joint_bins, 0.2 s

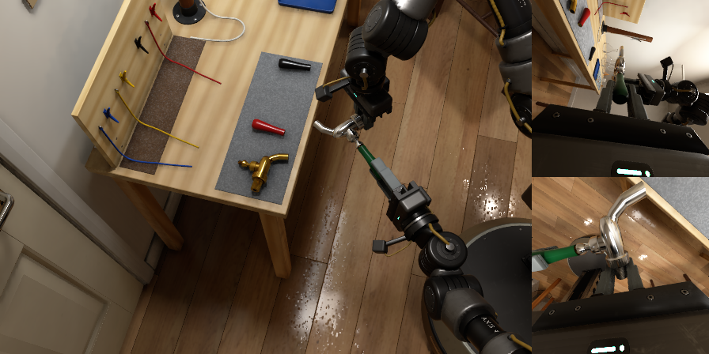R joints 2 129 1 131 -61 33 -41, 324 -460 162, 0 7 -100, 1 -100 -7, 20. L joints 102 -19 -127 95 37 -24 -172, 365 -350 168, 1 -100 -1, -2 -1 100, 24. Torso joints 549. Camera 711 6 1231, -13 -39 -91, -87 48 -8

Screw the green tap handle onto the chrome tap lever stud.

128 128 128 128 128 128 128 0 128 128 129 128 127 127 129 0 128
